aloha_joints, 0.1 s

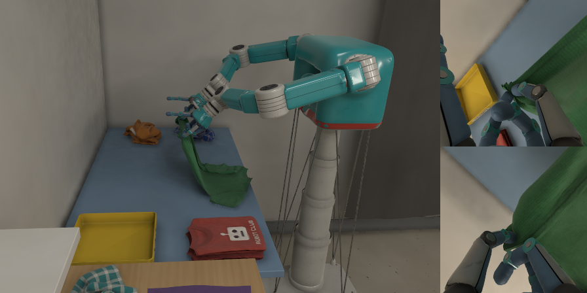R joints 70 39 -81 94 30 -66 -4, 604 -142 255, 72 0 -69, 0 100 0, 3, tips 0 -4 120, -17 0 79, 0 12 124, -98 0 106. L joints 72 26 -79 85 -151 70 -5, 603 65 253, 72 -1 -70, -1 -100 0, 2, tips 0 6 121, 99 0 106, 0 -9 124, 17 0 79. Torso joints 593. Base. Camera 640 1463 786, -12 -92 -38, -99 11 4
[1.253, 0.462, -1.380, 1.484, -2.628, 1.223, -0.084, 0.01, 0.000, 0.006, 0.121, 0.099, 0.000, 0.106, 0.000, -0.009, 0.124, 0.017, 0.000, 0.079, 1.224, 0.682, -1.410, 1.637, 0.518, -1.151, -0.069, 0.02, 0.000, -0.004, 0.120, -0.017, 0.000, 0.079, 0.000, 0.012, 0.124, -0.098, 0.000, 0.106, 0.593, 0.000, 0.000, 0.000]

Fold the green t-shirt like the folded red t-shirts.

[1.241, 0.488, -1.384, 1.571, -2.646, 1.277, -0.044, 0.00, 0.000, 0.000, 0.118, 0.098, 0.000, 0.106, 0.000, -0.003, 0.120, 0.017, 0.000, 0.080, 1.214, 0.697, -1.410, 1.704, 0.500, -1.188, -0.045, 0.00, 0.000, -0.001, 0.118, -0.017, 0.000, 0.080, 0.000, 0.001, 0.118, -0.098, 0.000, 0.106, 0.593, 0.015, 0.000, -0.006]
